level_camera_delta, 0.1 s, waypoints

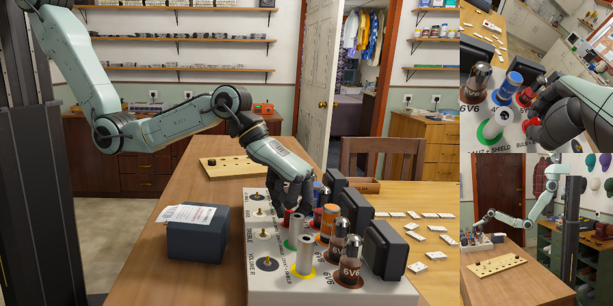R 129 303 585, 5 100 -3, 82 -6 -58, 10, tips 20 40 148, 31 70 149, 7 69 148, -14 52 67. Base. Camera 388, 0 29 96, 100 -1 0

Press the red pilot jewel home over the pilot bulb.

R500500500500500501490t500499500i501500500m499500500r500500500 B500500500
